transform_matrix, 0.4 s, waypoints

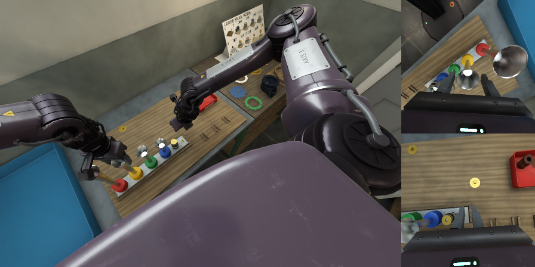R 495 -176 141, 37 5 -93, 14 -99 0, 16. L 429 107 226, 0 1 -100, 56 83 1, 62. Camera 112 -38 752, 41 -28 -87, -55 -83 0
right matrix: 0.918 0.137 0.372 0.495 0.127 -0.991 0.051 -0.176 0.375 0.000 -0.927 0.141; gripper: 0.016
left matrix: -0.828 0.560 0.000 0.429 0.560 0.828 0.006 0.107 0.004 0.005 -1.000 0.226; gripper: 0.062

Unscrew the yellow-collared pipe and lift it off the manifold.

right matrix: 0.918 0.136 0.371 0.495 0.126 -0.991 0.053 -0.176 0.375 -0.002 -0.927 0.140
left matrix: -0.114 0.993 0.004 0.429 0.993 0.114 0.006 0.107 0.006 0.005 -1.000 0.225; gripper: 0.022
